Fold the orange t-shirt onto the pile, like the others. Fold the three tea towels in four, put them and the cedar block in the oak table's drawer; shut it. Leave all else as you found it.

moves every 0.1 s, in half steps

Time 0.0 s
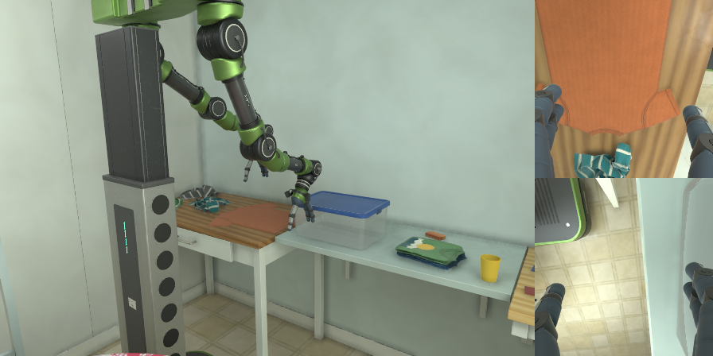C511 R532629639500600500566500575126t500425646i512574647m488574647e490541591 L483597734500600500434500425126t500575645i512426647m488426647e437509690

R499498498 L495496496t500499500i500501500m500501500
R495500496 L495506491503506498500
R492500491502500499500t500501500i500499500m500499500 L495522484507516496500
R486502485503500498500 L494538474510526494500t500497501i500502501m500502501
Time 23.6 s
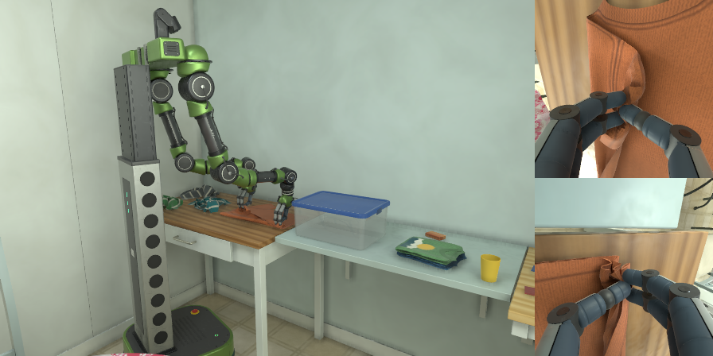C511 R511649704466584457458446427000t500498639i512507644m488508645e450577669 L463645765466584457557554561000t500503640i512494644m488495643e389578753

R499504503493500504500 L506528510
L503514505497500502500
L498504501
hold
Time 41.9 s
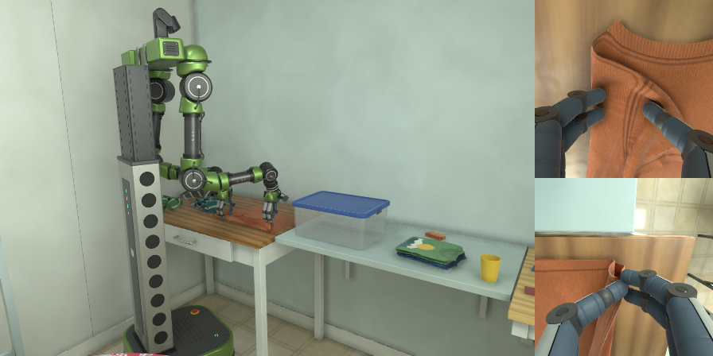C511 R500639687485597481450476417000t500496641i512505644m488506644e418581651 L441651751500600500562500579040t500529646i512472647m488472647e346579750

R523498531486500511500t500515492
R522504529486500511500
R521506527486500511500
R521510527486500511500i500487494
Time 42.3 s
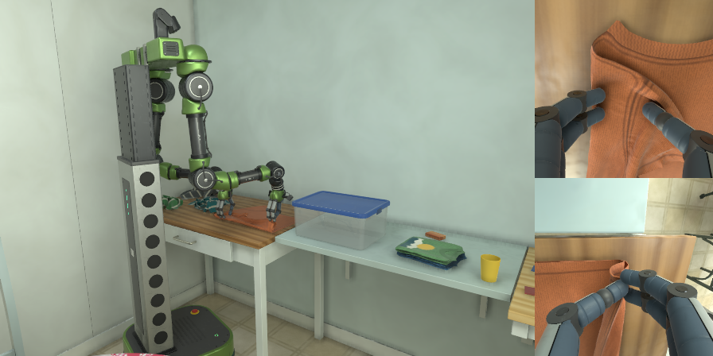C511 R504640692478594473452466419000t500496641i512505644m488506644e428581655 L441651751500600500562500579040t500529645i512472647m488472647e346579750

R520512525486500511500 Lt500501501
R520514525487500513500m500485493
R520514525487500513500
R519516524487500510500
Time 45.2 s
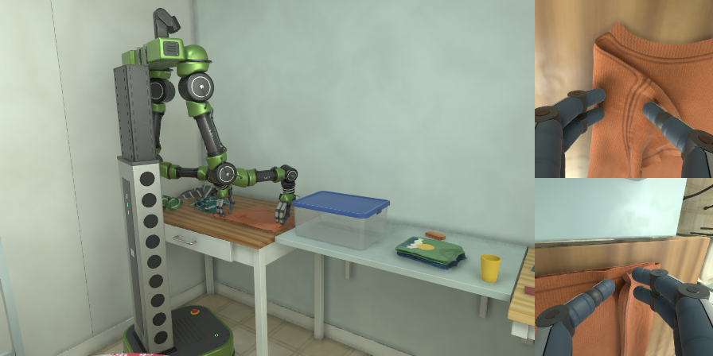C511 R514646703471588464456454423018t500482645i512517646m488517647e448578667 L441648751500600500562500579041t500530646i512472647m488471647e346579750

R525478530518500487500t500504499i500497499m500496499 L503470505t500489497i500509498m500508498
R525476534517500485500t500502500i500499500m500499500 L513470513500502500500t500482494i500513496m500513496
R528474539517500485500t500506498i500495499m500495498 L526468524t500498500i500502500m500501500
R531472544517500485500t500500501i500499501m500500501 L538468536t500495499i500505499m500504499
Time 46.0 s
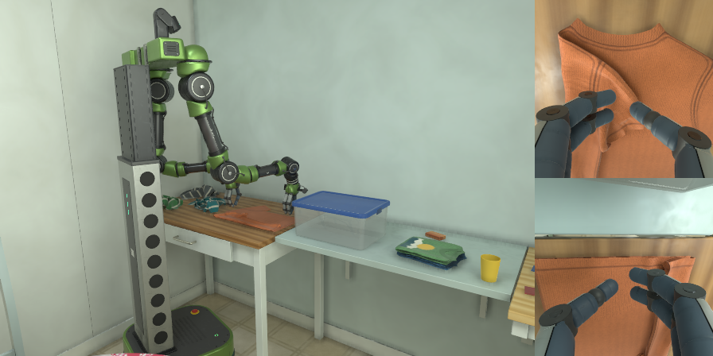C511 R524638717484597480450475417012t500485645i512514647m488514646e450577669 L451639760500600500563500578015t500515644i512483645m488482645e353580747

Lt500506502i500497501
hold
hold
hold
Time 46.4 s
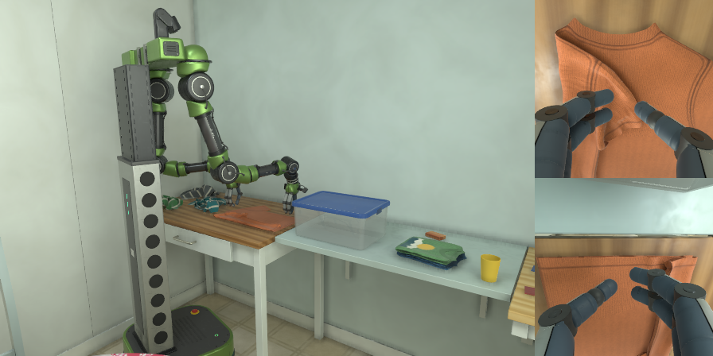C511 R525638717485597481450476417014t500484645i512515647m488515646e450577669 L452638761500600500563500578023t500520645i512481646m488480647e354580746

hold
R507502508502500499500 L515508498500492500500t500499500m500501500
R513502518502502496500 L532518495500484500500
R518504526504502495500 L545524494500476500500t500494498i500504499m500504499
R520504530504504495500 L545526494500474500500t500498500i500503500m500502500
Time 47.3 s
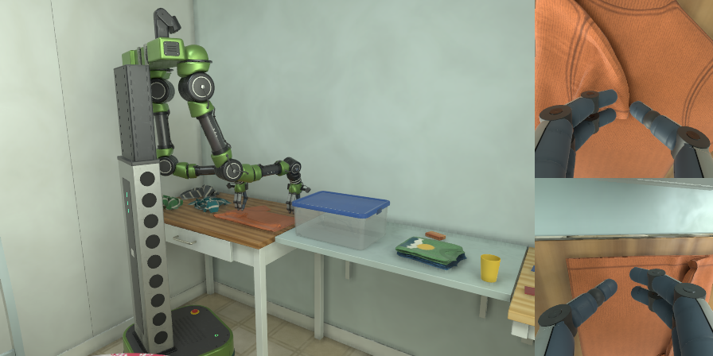C511 R530640725488598485447481417014t500484645i512515647m488515646e455575672 L462644760499600500544500590013t500515645i512485646m488485646e368581746

R520504530504502495500 L509518499502482499500m500499500
R520504530504504495500i500499500 L503518498
R520506530506504494500 L500516500
R519506528 L499516498
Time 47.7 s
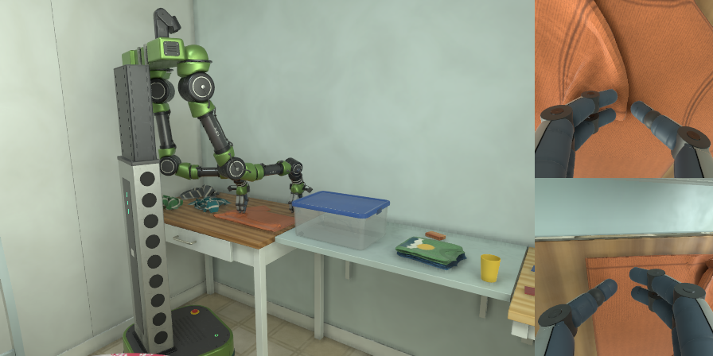C511 R534641730490599487445484418013t500484645i512514647m488515646e458574675 L463647760500600501536500593015t500517645i512484647m488484646e371581746

R519504528504502495500 L497514499
R520504530504502495500 L497514499
R520504530506504494500 L498512501
R519504528 L500512500i500501500
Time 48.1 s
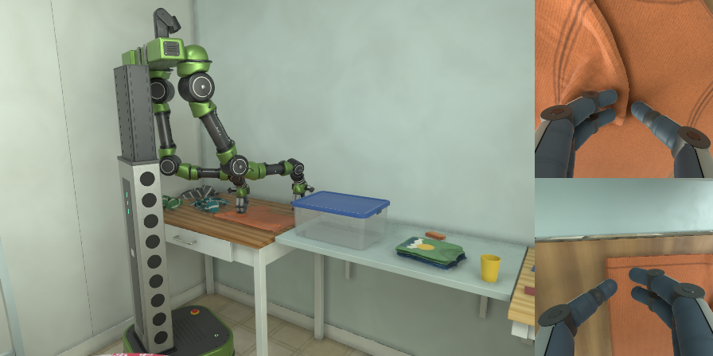C511 R538642735492599490444487418013t500484645i512514647m488515646e461572678 L463650760500600501537500593015t500517645i512484647m488484646e372581746

R513504518 L499508498t500494498i500505498m500504499
L498504497t500497500i500504500m500503500
R501500502502500499500 L495500496t500495498i500505498m500504499
L495500496t500487494i500511496m500510496
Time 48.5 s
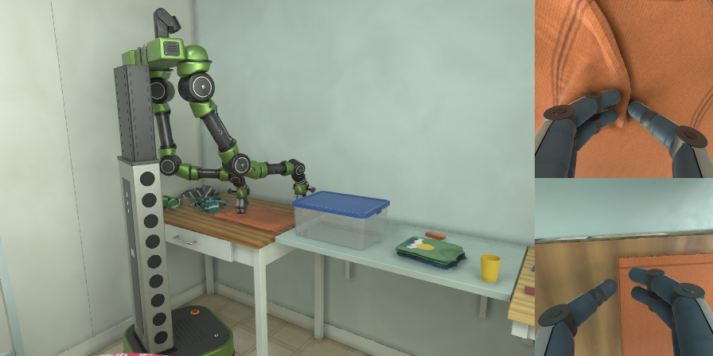C511 R540643737493599491443489419013t500484645i512514647m488515646e463570679 L463651759500600500537500593008t500513644i512488646m488487646e372581746

L495500496t500478489i500518492m500518493
L497500495t500480490i500517493m500516493
L497500495m500513494
L497500495m500513494
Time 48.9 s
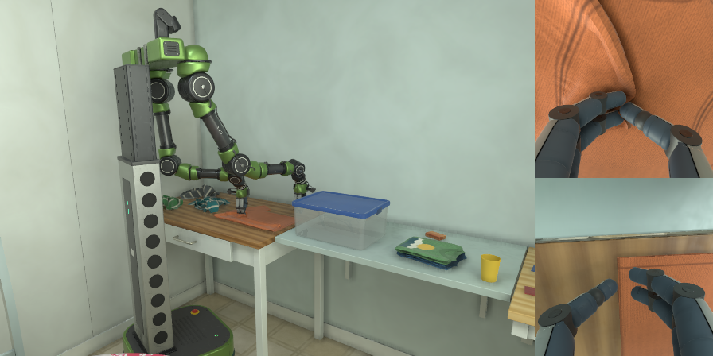C511 R540643737494599492443489419013t500484645i512514647m488515646e463571679 L463651759500600501537500593000t500505641i512494644m488494644e371581746

Lt500485492i500515493
hold
hold
L497498499m500513494
L498490501
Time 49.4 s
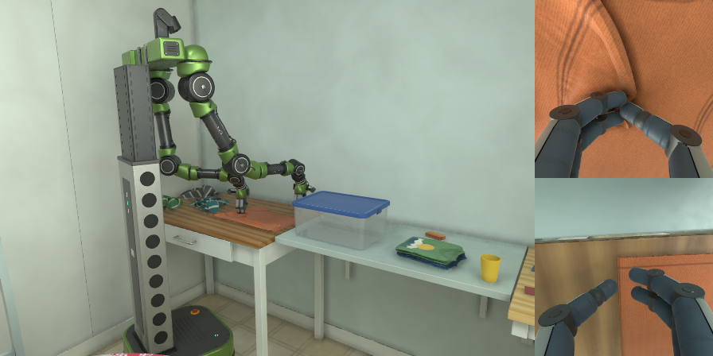C511 R540643737494599492443489419013t500484645i512514647m488515646e463571679 L463651758500600501537500593000t500505641i512494644m488494644e371581746

L498482504
L498478508t500484491
L498480513
L500486519
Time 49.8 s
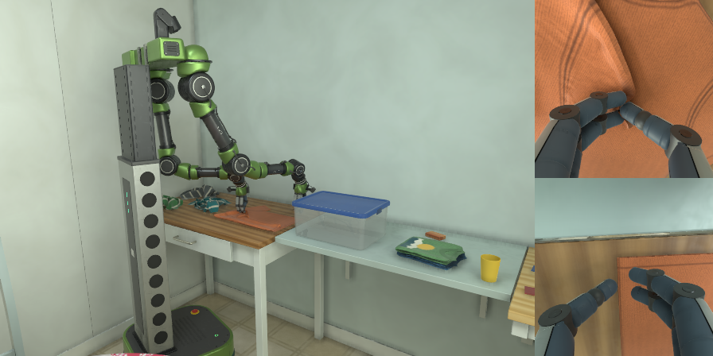C511 R540643737494599492443489419013t500484645i512514647m488515646e463571679 L463648760500600500536500593000t500505641i512494644m488494644e371581746

L501490525
L500494528
L501496529
L500500528
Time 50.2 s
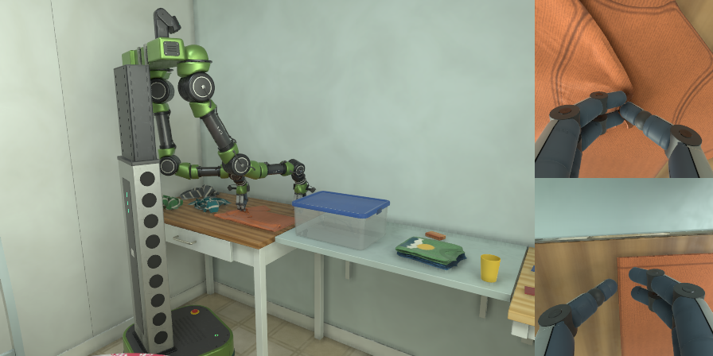C511 R540643737494599492443489419013t500484645i512514647m488515646e463571679 L463647764500600500537500593000t500505641i512494644m488494644e371581747

L500504523
L500512519
L499516514
L499514510
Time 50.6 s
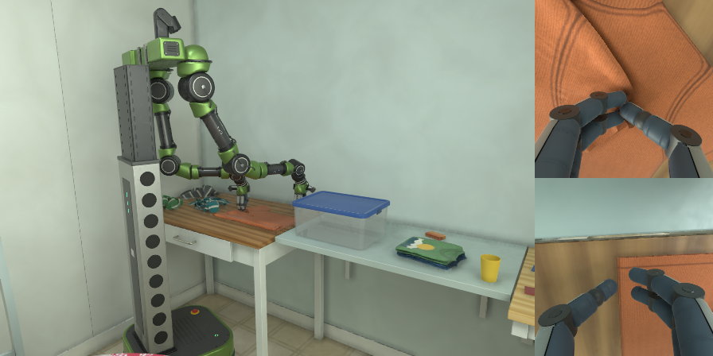C511 R540643737494599492443489419013t500484645i512514647m488515646e463571679 L463649768500600500537500593000t500505641i512494644m488494644e371581747

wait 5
R498498501
hold
R497496502
hold
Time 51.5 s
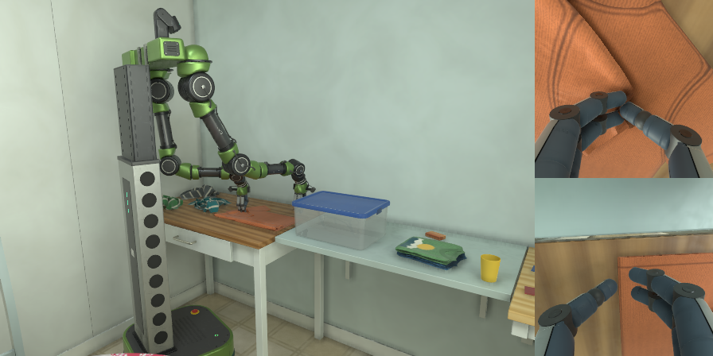C511 R540642737494599492443489419013t500484645i512514647m488515646e463571679 L463650768500600500537500593000t500505641i512494644m488494644e372581747

R497498499
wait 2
L499500498
L498500497t500485492i500514493m500512494
L499500494t500490496i500509496m500508497
Lt500502501i500499500m500498500
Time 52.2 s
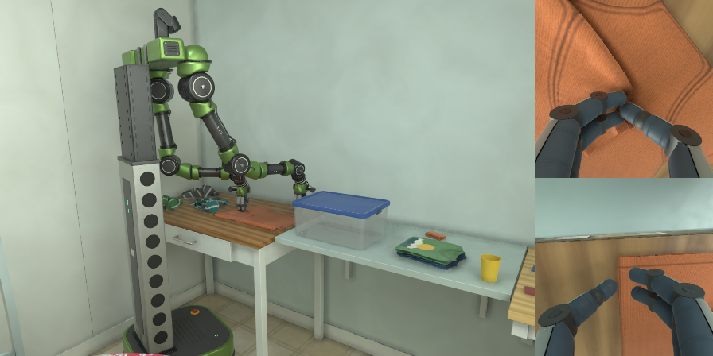C511 R539643737494599492443489419013t500484645i512514647m488515646e463571679 L463650768500600500537500593000t500505641i512494644m488494644e372581747

Lt500510504i500492502m500492502
Lt500512504i500491502m500491502
R497498499 Lt500511503i500492502m500492502
Lt500507501i500494501m500494501
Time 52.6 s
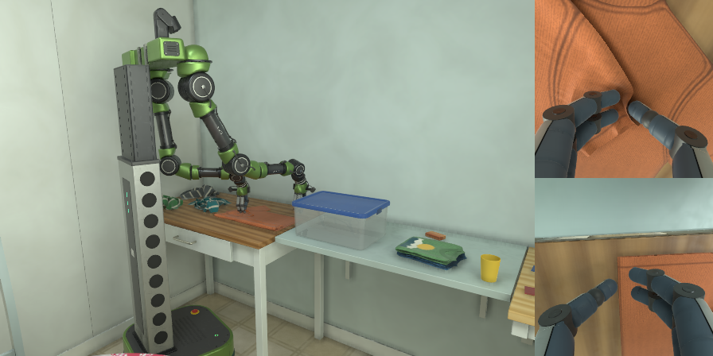C511 R539643737494599492443489419013t500484645i512514647m488515646e463571679 L463650767500600501537500593012t500515645i512486646m488486646e372581747

hold
L497498499t500501500i500498500
L497488499
L498476501
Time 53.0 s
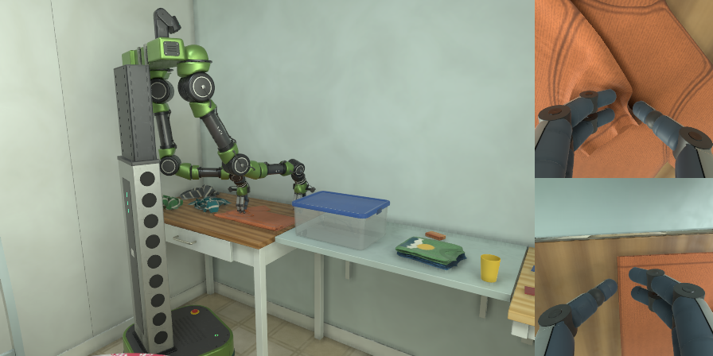C511 R539642737494599492443489419013t500484645i512514647m488515646e462571679 L463650767500600500537500593018t500518645i512483647m488483646e371581747

L499464503
L501458506i500501500
L506462515497502499500
L515468526496504500500
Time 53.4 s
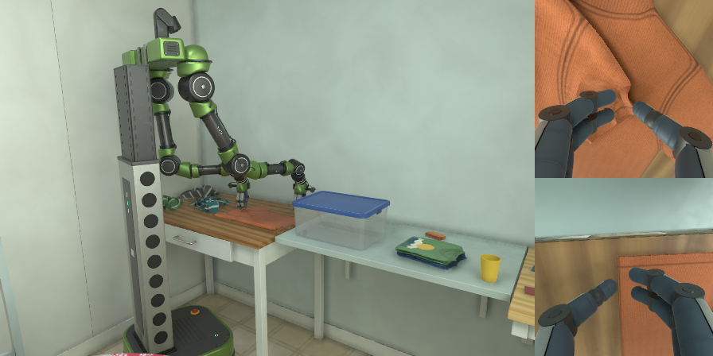C511 R539642737494599492443489419013t500484645i512514647m488515646e462571679 L464644768500600500537500593018t500518645i512483647m488483646e371581747

L528474544494506501500t500496499i500503499m500503499
L542476559495508503500t500500501i500501500m500499500
L552480571495508503500t500495498i500504499m500504499
L558482577495508503500t500501501i500499501m500500501
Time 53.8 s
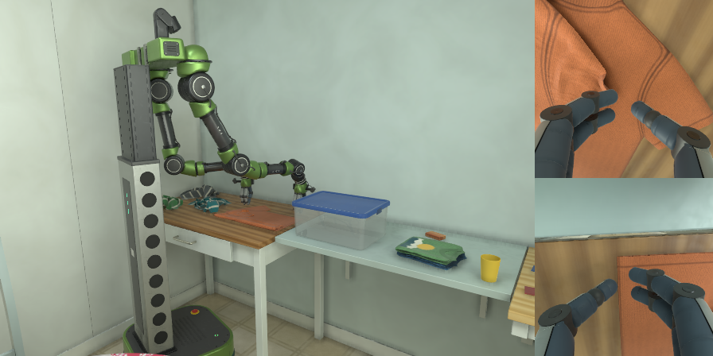C511 R539642737494599492443489419013t500484645i512514647m488515646e463571679 L470640777498600497540504591015t500516645i512485646m488484646e378580748

L559486579495508503500
L557490576495508503500t500502501i500499501
L557498571497506502500t500500501m500501500
R497502499 L554506568496506500500t500499500
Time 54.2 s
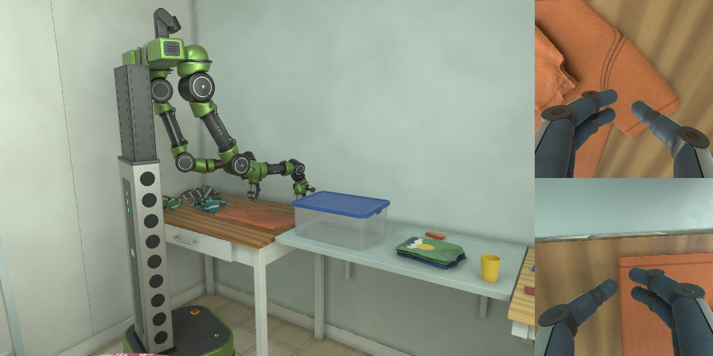C511 R539642737494599492443489419013t500484645i512514647m488515646e462571679 L480638789496600494544508589016t500517646i512485647m488484647e391578753

R499506498 L553516566497506499500
R500510500 L550524564497506499500
R500512500 L542530554498506501500
R498514501 L531532540498506501500
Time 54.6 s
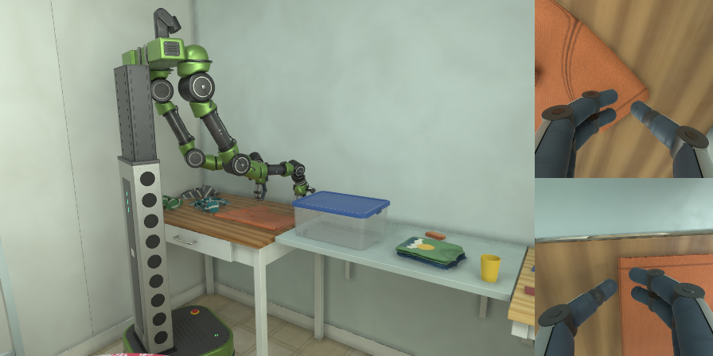C511 R540644737494599492443489419013t500484645i512514647m488515646e463570679 L488642800495600492547510588014t500516646i512485647m488485647e402573760

R497520499 L518534522498504501500
R497524499 L506534510
R497528499 L499534503
R497528499 L497530499
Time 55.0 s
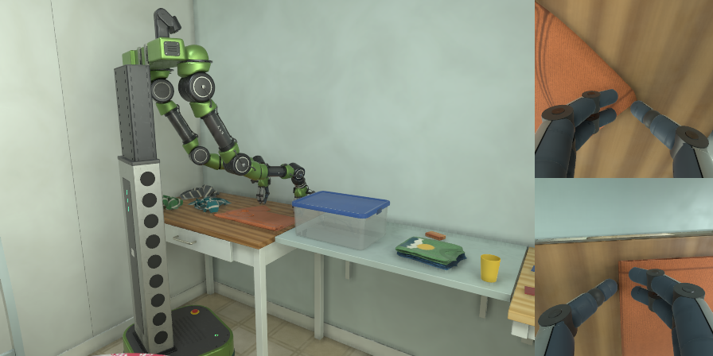C511 R539648737494599492443489419013t500484645i512514647m488515646e464570680 L491648803494599491549511587014t500516646i512485647m488485647e407571762

R497522499 L499524498
R500516500 L499518498
R500510500 L499510498
R500506500 L497508499
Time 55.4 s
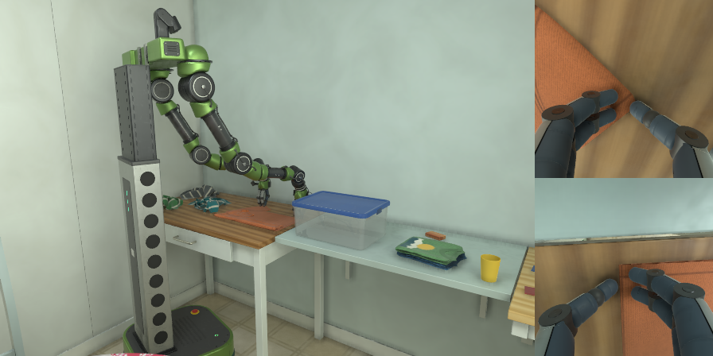C511 R540651738494599492443490419012t500485645i512514647m488515646e465569680 L491651803495599491549510587013t500515645i512485647m488485647e408570762

R499508498t500500501 L496508498
Rt500499501 L496510498
Rm500499500
hold
Rt500497501 Lt500502501
Rt500497502 Li500501499
Rt500496502i500501499
Lt500503502m500501500
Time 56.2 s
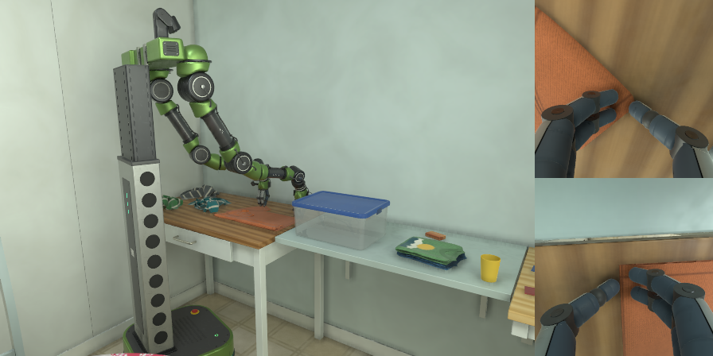C511 R540651738494600492443490419010t500487645i512514646m488514646e465569681 L491651803495600492549509587012t500514645i512486646m488485647e408570763

Rt500495502
hold
Rt500499501m500499500 Lt500499500i500501500m500502499
R494506494t500507498i500495499m500494498 L495508496t500489495i500508497m500510496
Rt500514494i500489497m500488496 L494506494t500480490i500516494m500517493
R493506492t500521489i500483493m500483492 L493504492t500478488i500518492m500518492
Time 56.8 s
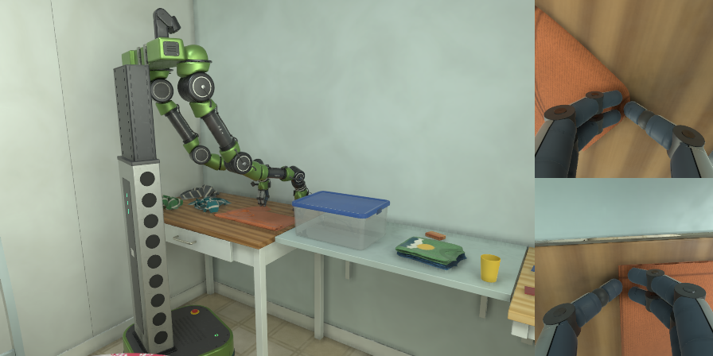C511 R540652738494599492443490419001t500492643i512511645m488510645e465569681 L491652803495599491549510587000t500505641i512492644m488493644e408570762

R493502492t500517491i500485494m500485494 Lt500485492m500514494
Rt500514492i500487494m500487494 L495498496t500488494i500511495
R494498494 L495498496
Ri500489495m500488495
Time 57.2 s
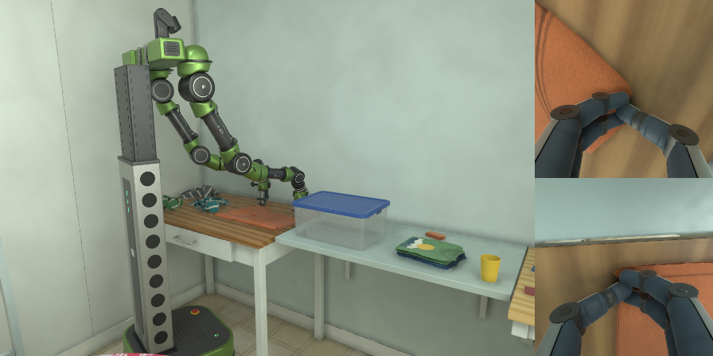C511 R539652737494599492443490419000t500500639i512504643m488504643e464570680 L490652802495599491549510587000t500501639i512496643m488496643e407570762

L498500497t500488493i500511495m500512495
L499500498
R499498498t500513493i500489495 L499496498
R496492498 L495486496t500487493i500511495m500512494
R494484494m500488494 L491476493
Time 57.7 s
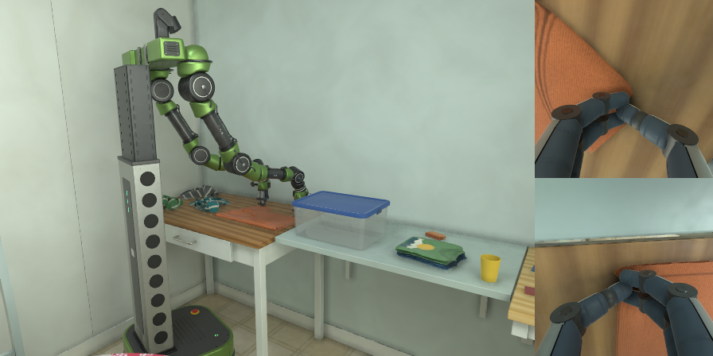C511 R539652737493599492443489419000t500500640i512504643m488503643e464570680 L490652802495599491549510587000t500501640i512497643m488496643e407571762

R493480492i500488495 L490470492m500513494
R493478492 L490466492i500512494
R493478492t500513493 L492466491
R494480494i500488494m500487494 L493470492t500487492
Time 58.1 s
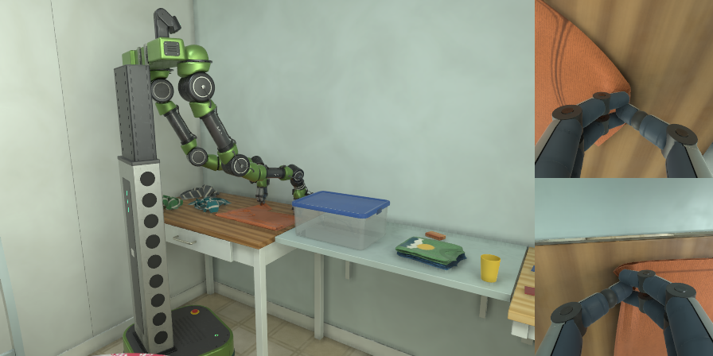C511 R538649736494599492443490419000t500500640i512504644m488503643e462571678 L489647801495599491549510587000t500500640i512497643m488497644e404572760

R495486496
Rt500514492
Ri500487494 L497496499
Rm500486493
hold
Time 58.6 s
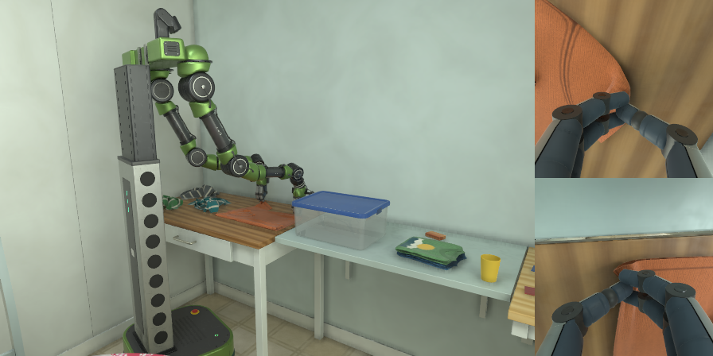C511 R538647735494599492443489419000t500500640i512503644m488503644e461572678 L489644800495599491549510587000t500500640i512497643m488497644e403573760

hold
Ri500487493
Rt500515491
L497498499
R495490496502500496500 L493478492502500496500
R492480491508500493500 L486452485508500493500
R486474485513500490500 L478434476513500490500
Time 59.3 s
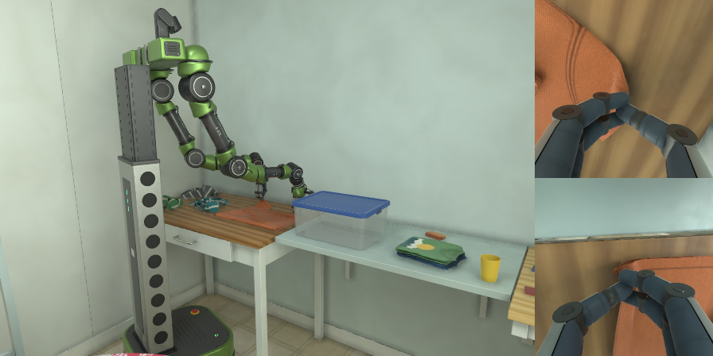C511 R537646735496600494443492418000t500501640i512504644m488503644e459573676 L488640799497600493549508587000t500500640i512497643m488497644e401574759

R483470480514500489500 L471428466514500489500
R479474477513500487500 L464432459514500489500
R479476477513500487500 L460438456513500490500
R479480477513500490500 L457446451513500490500
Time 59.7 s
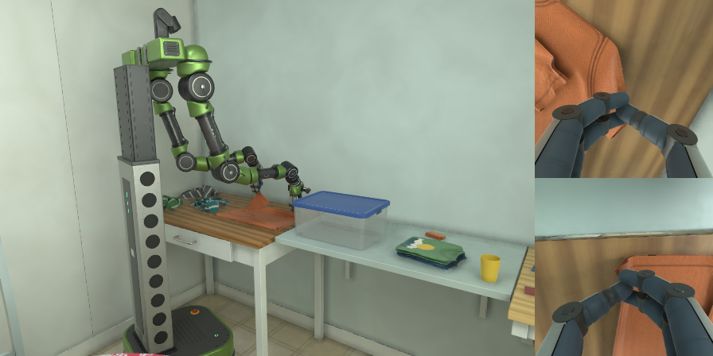C511 R534641731503600502442503418000t500501640i512504644m488503644e451577670 L482629793503600501549497587000t500500640i512497643m488497644e390578754

R478482476513500490500 L455454448512500488500
R477484474513500490500 L450462444513500490500
R475488473513500490500 L448468440513500490500
R475490473513500490500 L445476440511500491500
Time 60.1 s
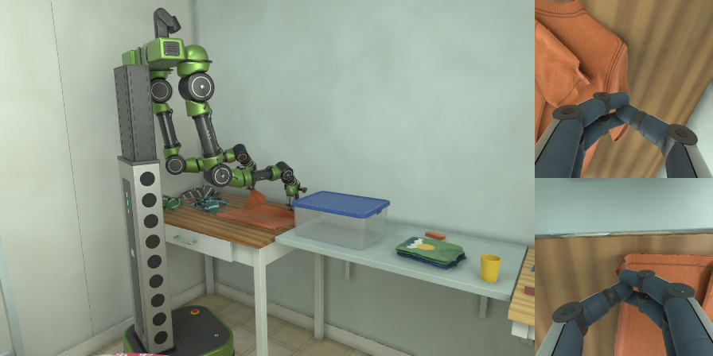C511 R531639727508599509443512419000t500501640i512504644m488503644e443579664 L475623784509599509548488587000t500500640i512497643m488497644e378580749

R475494473513500490500 L445482440511500491500
R476496472511500491500 L448492440511500491500
R477500474511500491500 L448498440511500491500
R477502474511500491500 L449506442511500491500
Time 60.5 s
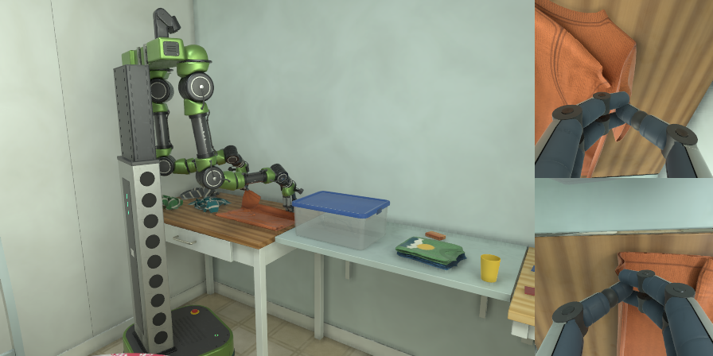C511 R527639723513598516444520420000t500501640i512503644m488503644e436581659 L466621774514598515548480586000t500500640i512497643m488497644e366581747

R478504476511500491500 L450512444511500491500
R478506476511500491500 L452516447511500491500
R479508477511500491500 L454520451509500492500
R480510479510500489500 L456526454509500492500
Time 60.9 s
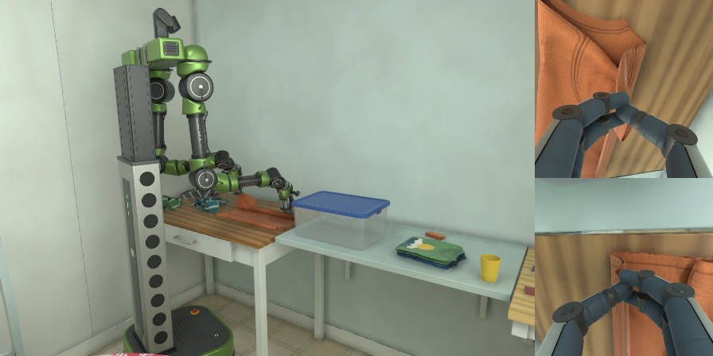C511 R524640719518596522445528421000t500501640i512503644m488503644e429581655 L459624766519596521546472584000t500500640i512497643m488497644e355580748

R482512481510500489500 L460530456509500492500
R483514482509500492500 L464534459509500492500
R485512483509500492500 L466536462509500492500
R486514485509500492500 L470538465509500492500
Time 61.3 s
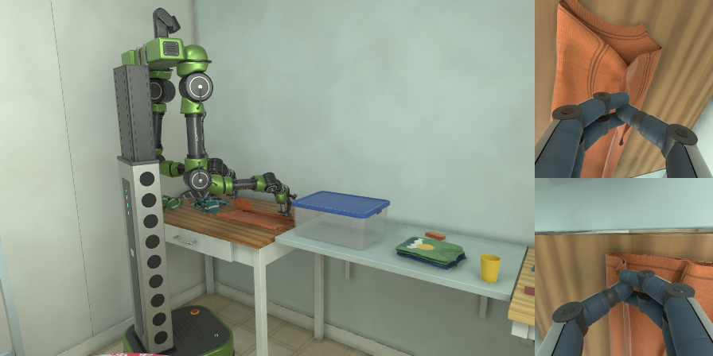C511 R522642717523594527447535423000t500501640i512503644m488503644e423581653 L453630759524593527545465582000t500500640i512497643m488497644e349579751

R489514486509500492500 L472540468508500493500
R488516488509500492500 L476542472508500493500
R489516490509500492500 L477544477508500493500
R490516492509500492500 L482544481508502493500
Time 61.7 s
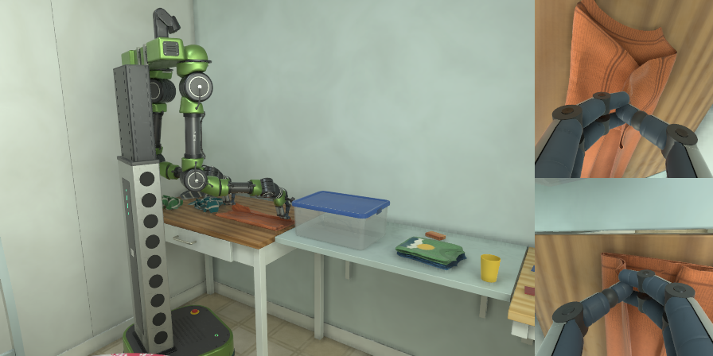C511 R520645715527591532448541425000t500501640i512503644m488503644e420581651 L449637755527591531543459581000t500500640i512497643m488497643e347579754

R492516491508500493500 L483542482508500493500
R493516492508500493500 L487542487508500493500
R494516494509500495500 L490542487508500493500
R495516496509500495500 L493542492508500493500
